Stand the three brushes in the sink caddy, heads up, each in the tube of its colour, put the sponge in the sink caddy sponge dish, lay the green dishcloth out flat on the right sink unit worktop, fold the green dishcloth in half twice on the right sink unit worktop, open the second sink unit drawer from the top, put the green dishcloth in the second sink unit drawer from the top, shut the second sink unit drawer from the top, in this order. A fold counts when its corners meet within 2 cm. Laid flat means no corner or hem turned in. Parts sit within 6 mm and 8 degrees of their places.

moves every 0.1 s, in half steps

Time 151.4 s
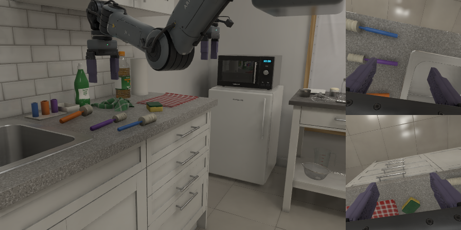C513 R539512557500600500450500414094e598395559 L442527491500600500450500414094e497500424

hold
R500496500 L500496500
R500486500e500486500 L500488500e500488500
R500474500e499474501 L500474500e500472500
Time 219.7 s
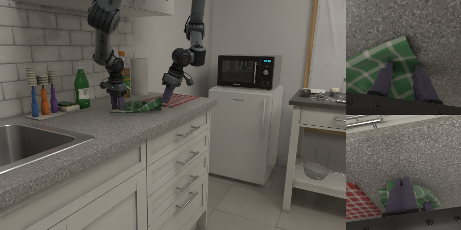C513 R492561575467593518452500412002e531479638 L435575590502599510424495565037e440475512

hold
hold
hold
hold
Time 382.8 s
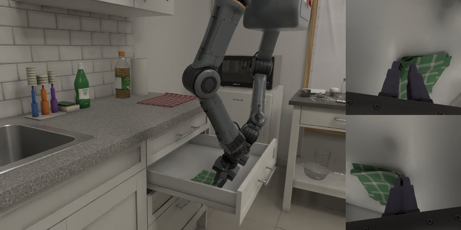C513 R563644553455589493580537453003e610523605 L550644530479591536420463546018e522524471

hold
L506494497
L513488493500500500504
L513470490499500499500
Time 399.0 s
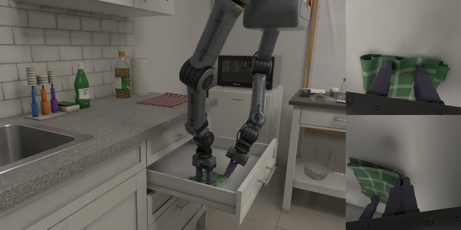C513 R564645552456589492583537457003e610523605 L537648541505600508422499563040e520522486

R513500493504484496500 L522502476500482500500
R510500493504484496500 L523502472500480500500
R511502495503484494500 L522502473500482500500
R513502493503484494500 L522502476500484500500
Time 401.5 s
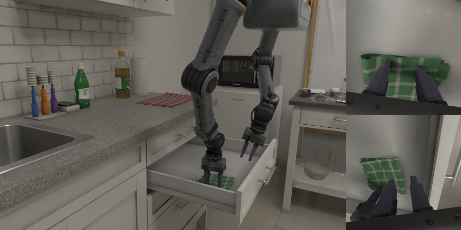C513 R586617546472596505587528460027e615517617 L546645532504600508411500545046e520523474

R574444484514526492500 L499476501500500500481
R585466484513520499500e481524457 L494484503500502500500
R592486483513514504500e491534431 L489494505499506499500
R595506486511508509500e525540414 L480498508496510499500
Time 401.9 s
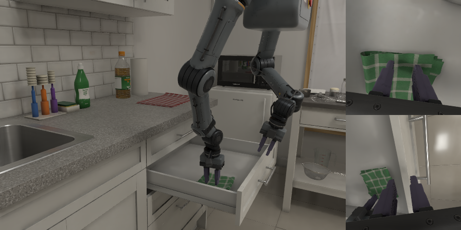C513 R603612542472595514582531453027e614521609 L543643533505600507412501547028e518522473

R592522486513504513500e566534411 L471498514494514497500
R577538490514502520500e596524410 L466498516494516497500
R558550491515502524500e605510410 L463496516493516498500
R537558495517500526500e591502404 L464498515493516498500
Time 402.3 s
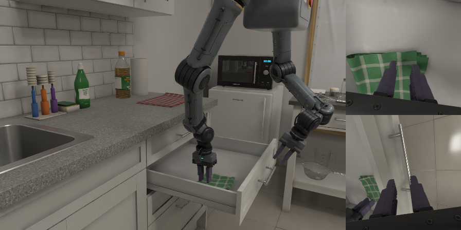C513 R619623541456586526574551457027e637526585 L535642537507600501419505559027e516520482

R518558499515500527500e569496399 L467498515494514497500
R506546500512500521500e542496414 L474498511494512497500
R501528501508500511500e524496441 L484498507496508499500
R499514501504500504500 L493498504
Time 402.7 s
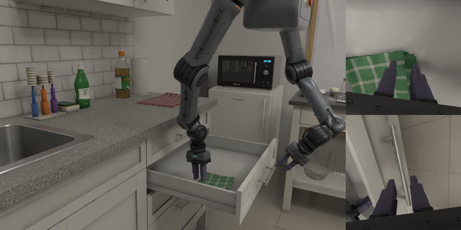C513 R619630541447579531568561460027e643526572 L531642539508600498423508563027e515519486

hold
R500500500
hold
hold
hold
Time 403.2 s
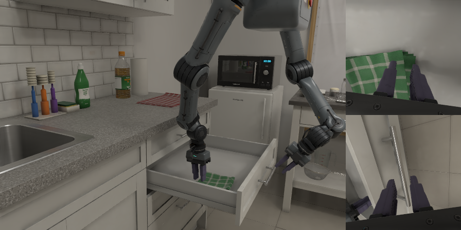C513 R619630541447579531568562460027e643526571 L531642539508600498423508563027e515519487

L500514500496506499500
L500526500492510497500
L503524503
L501520501
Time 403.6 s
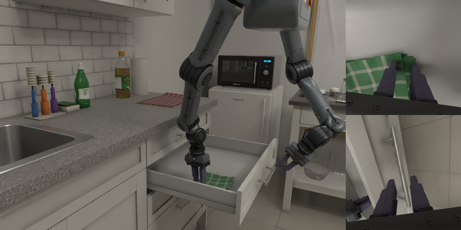C513 R620630541447579532568562460027e643526571 L531647539510599494426511566027e520519494

L499514496500502500500
L500508500
L499504501500500500497
L500502500500500500496
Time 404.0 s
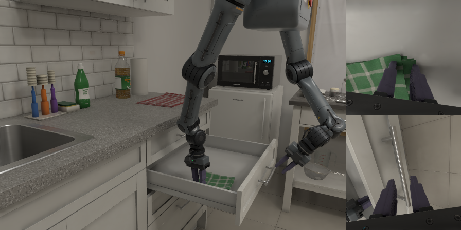C513 R619630541447579531568561460027e643526571 L531648539510599494427511567027e522520496

L500502500500500500509
hold
hold
hold
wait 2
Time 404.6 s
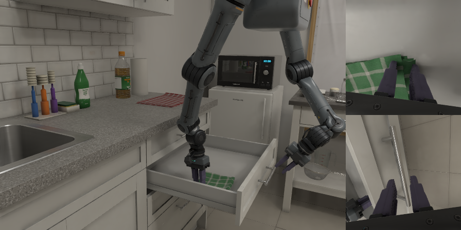C513 R619630541447579531568561460027e643526571 L531648539510599494427511567026e522520496

L500502500499496499496
L499502501497492500492
L497502503497492500500
L499502501497492497500
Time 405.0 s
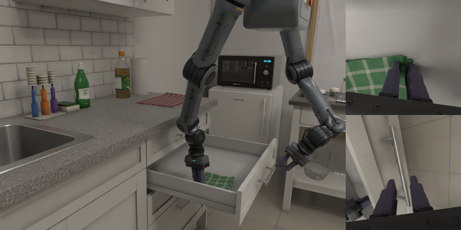C513 R619630541447579531568561460027e643526571 L531648539511599493423513563018e524519498

hold
hold
L500502500
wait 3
L497502503499494499496
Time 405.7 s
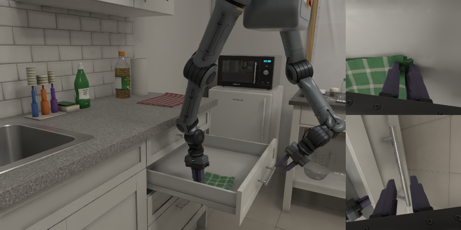C513 R619630541447579531568561460027e643526571 L531648539512599493423514562018e524519498

L494502506497490497492
L494502506497490497500
L496502504497490497500
hold
